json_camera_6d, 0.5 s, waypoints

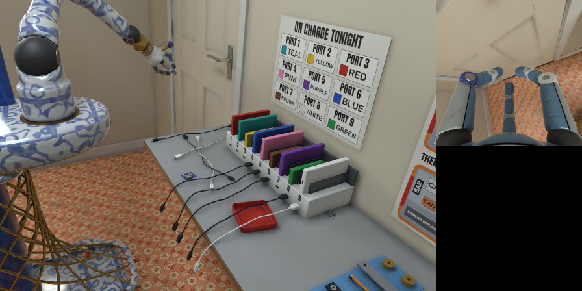R -214 -345 1490, 54 39 74, -29 92 -27, 26, tips 0 -21 147, 18 10 147, -18 11 147. Base. Camera 1367, 4 -88 -47
{"arm": {"position": [-0.214, -0.345, 1.490], "rotation": [0.786, 0.071, -0.614, -0.294, 0.916, -0.271], "gripper": 0.026, "thumb": [0.000, -0.021, 0.147], "index": [0.018, 0.010, 0.147], "middle": [-0.018, 0.011, 0.147]}, "base": [0.000, 0.000, 0.000]}

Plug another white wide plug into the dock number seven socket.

{"arm": {"position": [-0.196, -0.248, 1.479], "rotation": [0.794, -0.449, 0.409, 0.607, 0.601, -0.520], "gripper": 0.026, "thumb": [0.000, -0.020, 0.147], "index": [0.018, 0.010, 0.147], "middle": [-0.018, 0.011, 0.147]}, "base": [0.000, 0.000, 0.000]}
